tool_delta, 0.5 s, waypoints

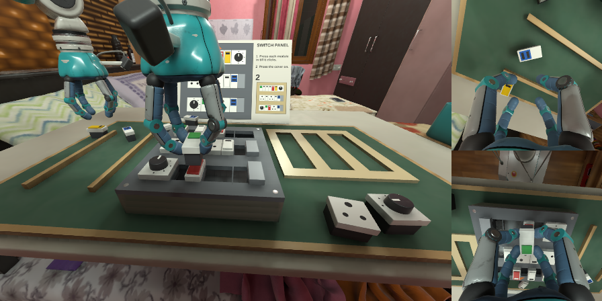R -43 95 193, 1 100 -1, -71 1 70, 29, tips 0 -21 122, 22 0 122, 0 22 122, -21 0 122. L -316 116 399, -1 100 -2, 94 0 -34, 45, tips 0 29 123, 29 0 123, 0 -29 123, -29 0 123. Camera 210, 0 50 87, 100 0 0

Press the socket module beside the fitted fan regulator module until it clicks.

R516523513500500507485t500509495i486500493m500486494r514500493 L510448519500501550499t500500500i500500500m500500500r499500500
